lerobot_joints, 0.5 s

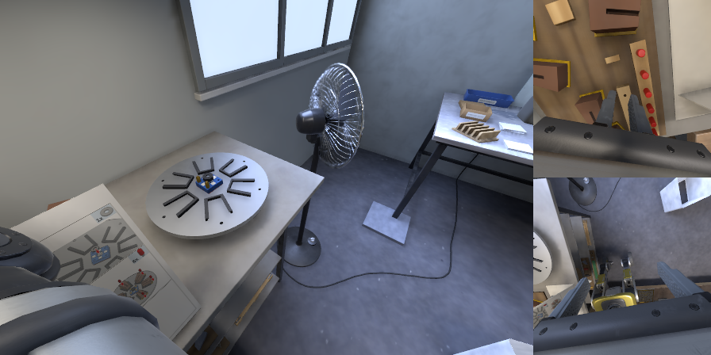R joints 149 32 -117 94 -42 97 -127, 377 -149 1285, 0 0 -100, 0 -100 0, 110. L joints 35 147 -108 111 -43 36 -106, -34 572 982, 0 -1 -100, -61 -79 0, 22. Torso joints 470. Base. Head 28 41. Camera 116 40 1351, 67 36 -65, 47 -88 0
{"right_j1.pos": 149.1, "right_j2.pos": 32.3, "right_j3.pos": -116.8, "right_j4.pos": 93.7, "right_j5.pos": -42.2, "right_j6.pos": 97.4, "right_j7.pos": -127.5, "right_grip.pos": 100, "left_j1.pos": 34.6, "left_j2.pos": 146.7, "left_j3.pos": -107.6, "left_j4.pos": 111.3, "left_j5.pos": -43.2, "left_j6.pos": 36.0, "left_j7.pos": -106.1, "left_grip.pos": 20, "t1.pos": 469.6, "forward.pos": 0.0, "left.pos": 0.0, "turn_left.pos": 0.0, "pan.pos": 28.1, "tilt.pos": 40.6}

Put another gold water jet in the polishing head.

{"right_j1.pos": 149.0, "right_j2.pos": 32.2, "right_j3.pos": -116.9, "right_j4.pos": 93.6, "right_j5.pos": -42.2, "right_j6.pos": 97.4, "right_j7.pos": -127.5, "right_grip.pos": 100, "left_j1.pos": 44.9, "left_j2.pos": 145.3, "left_j3.pos": -125.1, "left_j4.pos": 95.9, "left_j5.pos": -34.8, "left_j6.pos": 38.0, "left_j7.pos": -145.8, "left_grip.pos": 23, "t1.pos": 469.4, "forward.pos": 0.0, "left.pos": -0.1, "turn_left.pos": 0.0, "pan.pos": 28.0, "tilt.pos": 40.5}
